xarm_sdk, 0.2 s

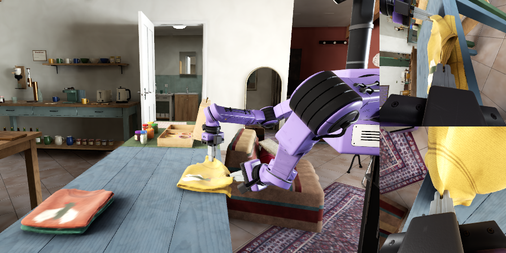R 558 -146 838, 0 0 -100, 69 72 0, 4. L 439 86 853, 65 -67 -36, -33 18 -93, 3. Base. Camera 393 960 1197, 24 -95 -19, -97 -24 0
right.set_servo_cartesian([557.7, -145.9, 837.6, -180.0, 0.2, 136.4])
right.set_gripper_position(34)
left.set_servo_cartesian([438.7, 85.9, 853.2, -111.1, -5.8, -133.8])
left.set_gripper_position(24)
base.move(0.0, 0.0, 0.0)

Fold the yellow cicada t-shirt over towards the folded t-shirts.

right.set_servo_cartesian([560.5, -142.0, 852.7, -179.9, 0.2, 133.4])
right.set_gripper_position(39)
left.set_servo_cartesian([449.8, 88.7, 881.9, -112.8, -14.4, -130.0])
left.set_gripper_position(34)
base.move(0.2, 0.0, 0.0)
